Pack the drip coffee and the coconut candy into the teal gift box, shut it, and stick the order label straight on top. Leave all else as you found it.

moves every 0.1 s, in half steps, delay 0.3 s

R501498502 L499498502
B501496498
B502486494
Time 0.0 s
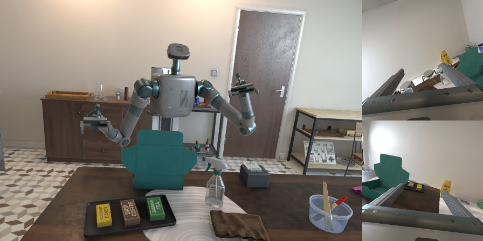C514 R395602556534507406406496466128e402651677 L587541572483507402406528519128e626611666

B504472489
B507459484
R489506497 B509449479
B509441476
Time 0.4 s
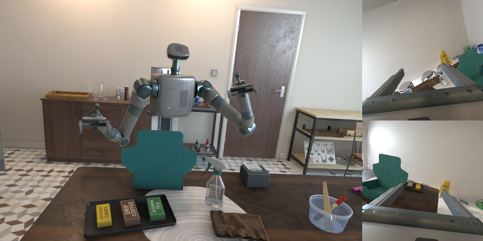C514 R389601555532507406406496467128e397651675 L582541568481507402406527520128e621611660

B509438475
B509438475
B509442476
L503498503 B508448479
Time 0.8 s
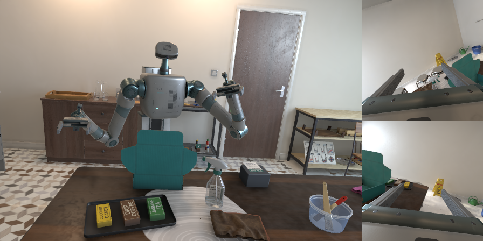C514 R359602547526507404404496474128e376651667 L552541547474507404408528527128e598611637

B507458482
B505470487
B503483493
hold
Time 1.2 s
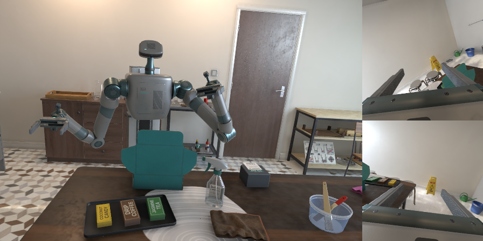C514 R331603542520507402402497480128e356651661 L522541529469508405410528532128e576611617

hold
hold
hold
hold
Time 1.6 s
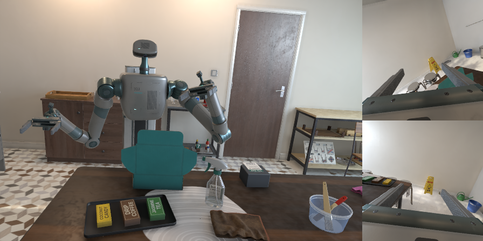C514 R326602542519507402402496481128e352651660 L518541527468507406410528533128e572611614

hold
hold
hold
R506498486504498513500 L501500502504508499500
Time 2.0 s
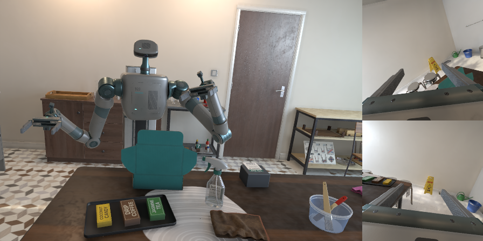C514 R326602542519507402402496481128e352651660 L518541527467507406410528533128e571611613

R513498467506496529500 L499502498509516495494
R525498441511492551500 L500504494514526492500
R534496422512490565496 L500504492520532490484
R543494404510486578500 L502504493522538490500
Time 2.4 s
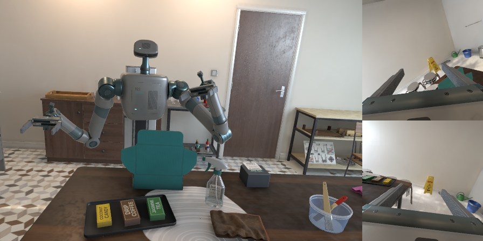C514 R327602540519510402403491480128e349650659 L518541527464509407411528537127e573610614

R549492396508484585500 L503504495523540487489
R556490390503484589500 L503504497523540487500
R564488388497484590495 L503504497523540487489
R572488388488484589500 L503504497524542489500
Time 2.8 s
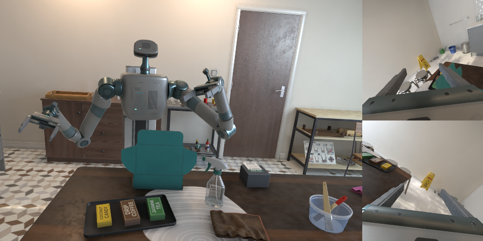C514 R333602525519524405416454471124e334645647 L518543525448523418422528557100e579601614

R578486388482484588500 L506504498522542490489
R585486390475484586500 L504504501522542490500
R590484395472484585496 L506502500521540488489
R595484402468484584500e507490415 L506502500523540487500
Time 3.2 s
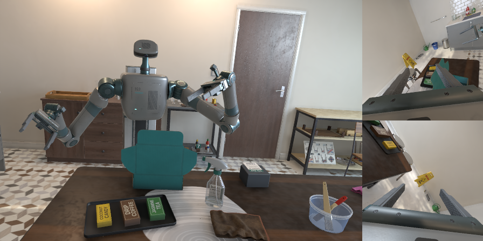C514 R344600505513530405452419468119e324640629 L519544524432537436440524577078e581590609

R598484407464484583497e513492423 L506502500523540487489
R602484414461484582500e520496432 L506502500523540487500
R606486422459484581500e524500437 L508502500523540487489e483414455
R609486429456482579500e525498441 L510502499523538487500e485406463
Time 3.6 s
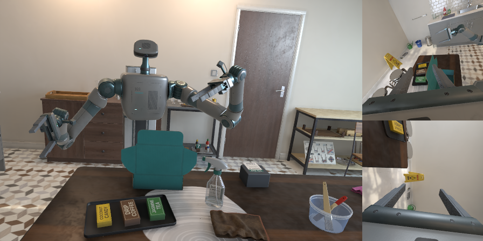C514 R358598488509519402499402480112e324638614 L520545523423549459462516591056e579579601

R610488435456482579496e521496444 L511502501521536488485e487404468
R611488443456480579500 L509500504516530491500e483420470
R612490449456480579500 L507500502512522492500e483438476
R614494455456478577500
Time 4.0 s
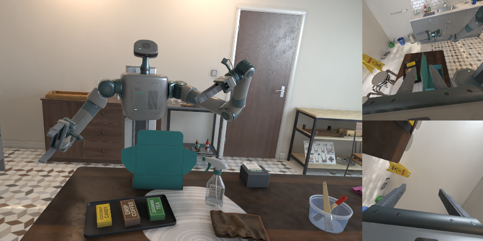C514 R375596474513502401545411504108e328638604 L521545523420558484484505599030e576565595

R616496461456476577495 L503498503503506497500
R613496467455474575500
R611498472455474575500
R608500477455472575500
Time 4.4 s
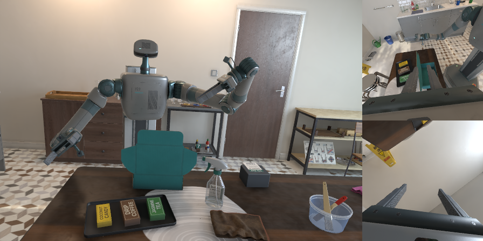C514 R393595466527487405577443530103e329635595 L522546522421561496495500600030e574557592

R607502480455472575496
R601502483453472576500
R599504488453470574500
R591506492452470572500
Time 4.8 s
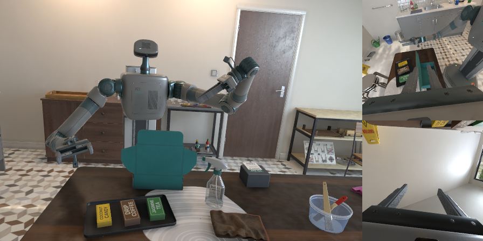C514 R411595461548480414586490550099e328627584 L522546523421561496495500600030e574557592

R588506495452470572496
R582508497450470571500
R577508499450470571500
R571510502448470571500
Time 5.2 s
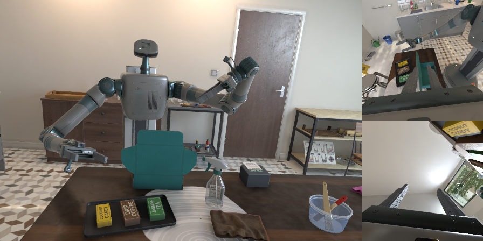C514 R427596458568484429571539559095e326616571 L522546523421562496495500600030e574557592

R566508504447472569497e517420429
R562510505445472568500
R557512504445472568500
R553512503444472566500
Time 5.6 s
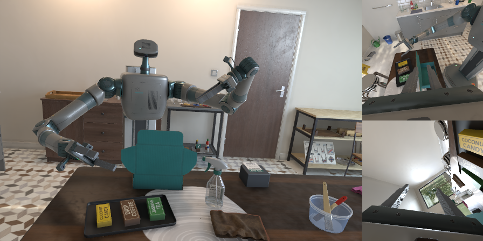C514 R439598458583496445537578550092e327602559 L522546522421562496495500600030e574557592

R549510505444472566497
R545512504444472566500
R543510504444472566500
R538512504445474568500
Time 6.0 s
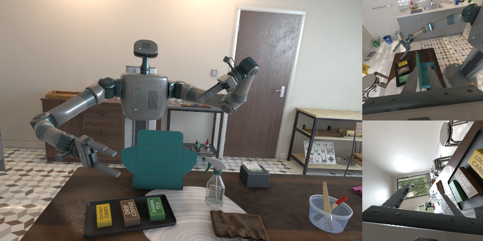C514 R448600458589514457496597524089e331591550 L522546522421562496495500600030e574557592

R536512502445474570497
R532512503448476571500
R528512502450478573500
R523510500454480578500
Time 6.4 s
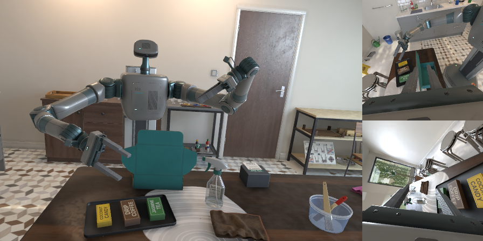C514 R455603458586536463458590491086e336579543 L522546522421561496495500600030e574557592

R518510499459482581496
R512510497468486584500
R508510498477492586500
R502508499491500584500
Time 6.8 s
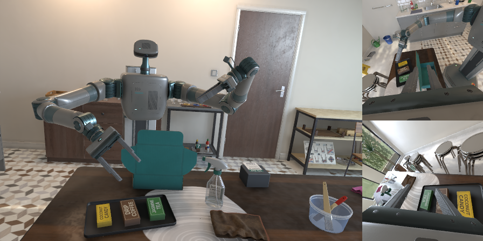C514 R460605458569560460428558463082e344566536 L522546523421561496495500600030e574557592

R496506501499508577500
R493502504508514562500
R491500505511514545497
R493498504510512526497
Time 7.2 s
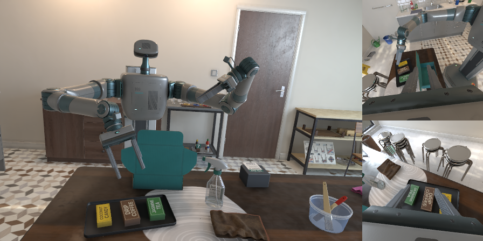C514 R460608457536582456411516457082e362552529 L522546523421561496495500600030e574557592

hold
hold
hold
hold
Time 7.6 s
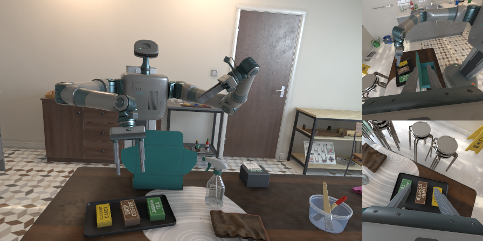C514 R460608457516590459407500464079e374547527 L522546523421561496495500600030e574557592

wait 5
R497498505 L497496505
hold
hold
hold
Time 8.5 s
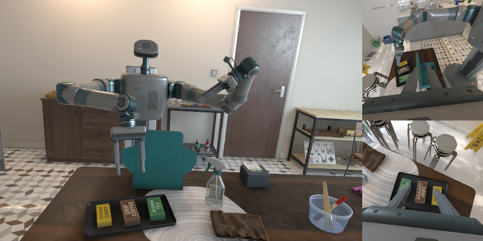C514 R460608458516590459407500464079e374547527 L522546523421561496495500600030e574557592

hold
R499500502 L497502503
R499512502e506512500 L497512503e498512499
R499528502e506528500 L499530502e498528499
R498548501e506548500 L499548502e497548497
R500562500e506562498 L500562500e499560498
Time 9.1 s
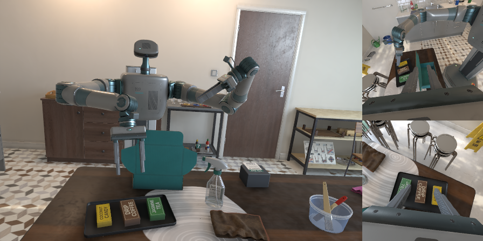C514 R459608458516590459407500464079e374547527 L522546523421561496495500600030e574558592

R498568501e506568498 L499568502e499564498
R499562502e506564498 L499562502e498562499
R499550502e506556498 L499550502e497552497
R499546502e506554498 L499546502e497550497
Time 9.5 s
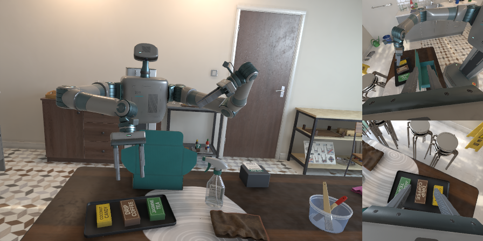C514 R459616458516590459407500464079e374555527 L522554523421561496495500600030e575567593

R499548502e506556498 L499550502e496552495
R499550502e506558498 L499552502e496554495
R501548502e506556500 L499548502e494552495
R501536502e506548500 L499536502e494540493
